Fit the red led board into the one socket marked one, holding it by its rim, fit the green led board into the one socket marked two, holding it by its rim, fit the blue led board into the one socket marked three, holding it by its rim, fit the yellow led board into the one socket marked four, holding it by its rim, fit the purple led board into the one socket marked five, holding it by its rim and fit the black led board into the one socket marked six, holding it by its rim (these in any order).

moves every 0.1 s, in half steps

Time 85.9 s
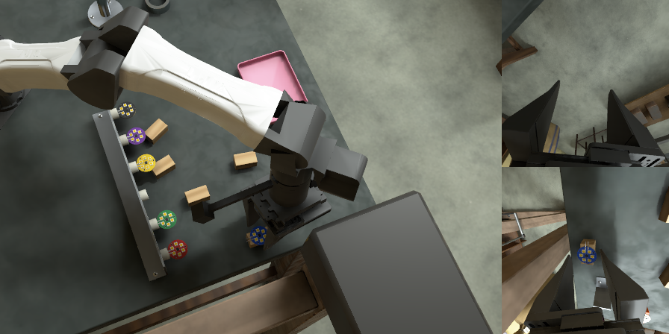C569 R520724304504596472448526582044 L556705456499600498546502589075

R498510501
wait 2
R494526498500498508500
R491542495499496512500
R489552495500496515500
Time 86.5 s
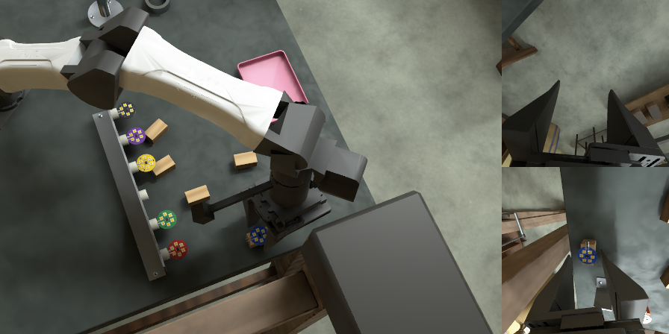C569 R520724304504596473448525582044 L556705456499600498546502589075

R487556496500498515500
R492534498500498508500
R499502498499500502500
R503490497
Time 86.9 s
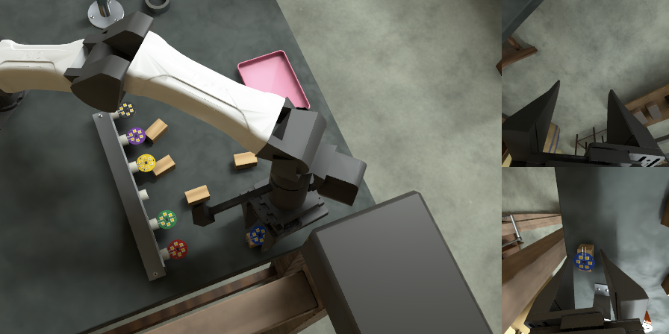C569 R519727304501596473447523582044 L556705456499600498546502589075

R503488497499500498500
hold
hold
R503492497498498499476
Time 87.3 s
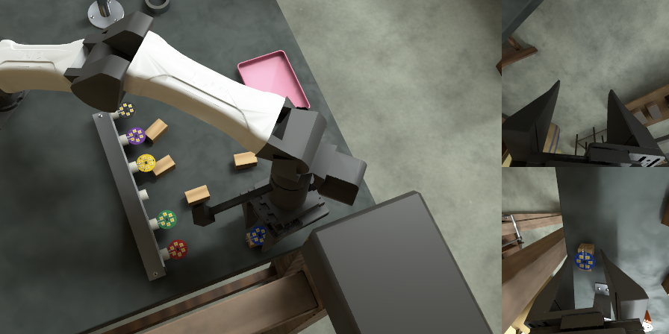C569 R519727304502596473447524582044 L556705456499600498546502589075

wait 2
R501492496
hold
R501490498501500502500
R500482500501500504490
